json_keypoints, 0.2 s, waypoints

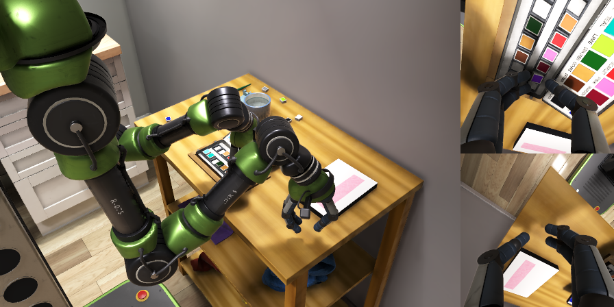R 424 -378 62, 0 0 -100, -65 76 0, 25, tips 0 -21 145, 12 21 147, -12 20 147. L 465 -117 31, 0 -1 -100, 94 34 0, 22, tips 0 21 145, 12 -19 146, -12 -17 146. Base. Camera -32 -770 771, 43 63 -65, 79 -61 -6
{"right": {"points": [424.3, -378.6, 182.2, 438.6, -395.4, 62.1, 409.6, -361.4, 62.3], "thumb": [0.0, -21.3, 145.5], "index": [11.5, 20.6, 146.9], "middle": [-11.5, 20.4, 146.9]}, "left": {"points": [464.8, -116.1, 150.7, 484.8, -109.7, 30.7, 444.9, -124.0, 30.8], "thumb": [0.0, 21.4, 145.1], "index": [11.5, -19.3, 146.2], "middle": [-11.5, -16.9, 145.7]}, "base": [0.0, 0.0, 0.000]}

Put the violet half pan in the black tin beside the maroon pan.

{"right": {"points": [424.5, -378.5, 182.1, 438.7, -395.3, 62.0, 409.7, -361.3, 62.1], "thumb": [0.0, -21.9, 145.4], "index": [11.5, 20.5, 146.9], "middle": [-11.5, 20.5, 146.9]}, "left": {"points": [464.5, -105.0, 161.9, 486.7, -96.9, 41.8, 442.1, -114.4, 41.9], "thumb": [0.0, 26.0, 145.7], "index": [11.5, -19.3, 145.9], "middle": [-11.5, -18.3, 145.7]}, "base": [0.2, -0.1, 0.000]}
